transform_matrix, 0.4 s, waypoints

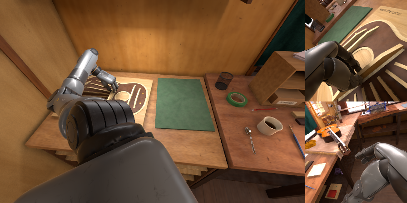R 417 -426 1244, 47 60 -65, 77 -64 -3, 96, tips 17 -13 122, 29 106 123, 6 107 125, -18 107 121. L 126 721 919, 7 -1 -100, -77 64 -6, 5, tips 17 -36 124, 25 -58 124, 6 -57 125, -13 -42 57. Base. Head 62 48. Camera 86 70 1477, 31 59 -75, 89 -46 0
right matrix: 0.432 0.768 0.473 0.417 0.482 -0.640 0.599 -0.426 0.762 -0.031 -0.646 1.244; gripper: 0.096; thumb: 0.017 -0.013 0.122; index: 0.029 0.106 0.123; middle: 0.006 0.107 0.125; ring: -0.018 0.107 0.121
left matrix: -0.635 -0.769 0.074 0.126 -0.771 0.636 -0.008 0.721 -0.041 -0.062 -0.997 0.919; gripper: 0.005; thumb: 0.017 -0.036 0.124; index: 0.025 -0.058 0.124; middle: 0.006 -0.057 0.125; ring: -0.013 -0.042 0.057
base: 0.000 0.000 0.000
head: 1.091 0.843

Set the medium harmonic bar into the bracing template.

right matrix: 0.432 0.768 0.473 0.417 0.481 -0.640 0.599 -0.425 0.762 -0.031 -0.646 1.244
left matrix: -0.643 -0.761 0.085 0.126 -0.764 0.645 -0.008 0.722 -0.049 -0.070 -0.996 0.909; gripper: 0.000; thumb: 0.018 -0.051 0.119; index: 0.024 -0.052 0.122; middle: 0.006 -0.050 0.122; ring: -0.013 -0.041 0.058
